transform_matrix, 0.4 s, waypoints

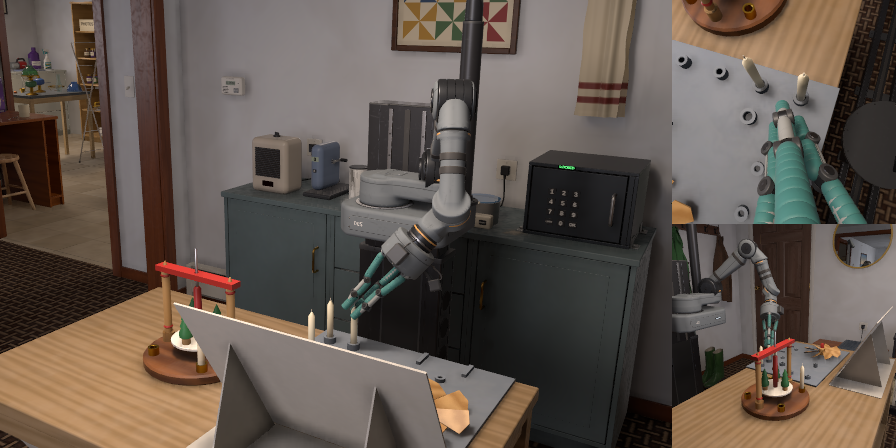R 456 129 102, 33 -57 -75, -55 -77 34, 17. Base. Camera 1651 778 675, -83 -48 -27, -51 86 2
matrix: 0.768 -0.548 0.330 0.456 -0.301 -0.765 -0.569 0.129 0.565 0.337 -0.753 0.102; gripper: 0.017
base: 0.000 0.000 0.000

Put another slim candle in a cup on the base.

matrix: 0.777 -0.524 0.350 0.466 -0.276 -0.783 -0.558 0.116 0.566 0.337 -0.753 0.151; gripper: 0.006
